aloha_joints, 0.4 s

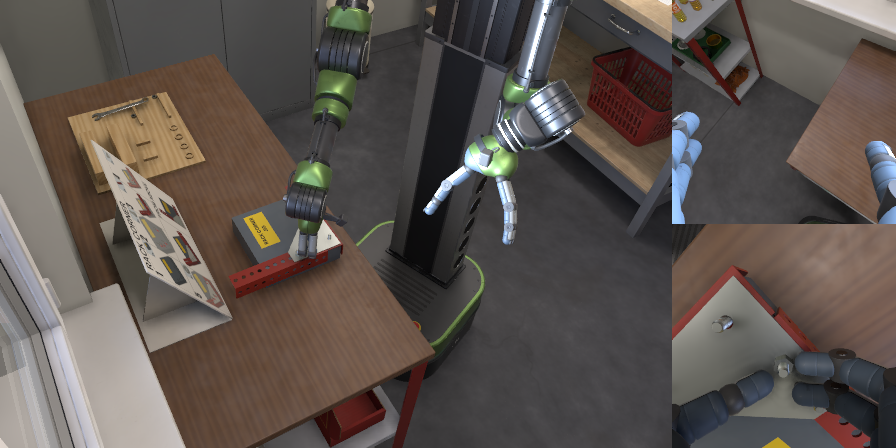R joints -26 35 33 -4 -107 -6, 516 -20 63, 0 1 -100, 85 53 0, 13, tips 0 -16 129, 12 16 131, -12 12 129. L joints 28 3 134 49 -108 80, 511 339 412, 62 16 -77, 12 -99 -11, 126, tips 0 75 145, 12 -74 147, -12 -74 147. Torso joints 817. Base. Camera 1267 600 1229, -54 -39 -74, -63 78 4
[0.492, 0.053, 2.341, 0.849, -1.886, 1.402, 1.00, 0.000, 0.075, 0.145, 0.012, -0.074, 0.147, -0.012, -0.074, 0.147, -0.446, 0.605, 0.578, -0.073, -1.871, -0.111, 0.10, 0.000, -0.016, 0.129, 0.012, 0.016, 0.131, -0.012, 0.012, 0.129, 0.817, 0.000, 0.000, 0.000]

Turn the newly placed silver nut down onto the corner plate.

[0.493, 0.052, 2.341, 0.850, -1.885, 1.401, 1.00, 0.000, 0.075, 0.145, 0.012, -0.074, 0.147, -0.012, -0.074, 0.147, -0.502, 0.565, 0.650, -0.317, -1.831, -0.477, 0.12, 0.000, -0.017, 0.129, 0.012, 0.016, 0.131, -0.012, 0.015, 0.130, 0.817, 0.000, 0.000, 0.000]
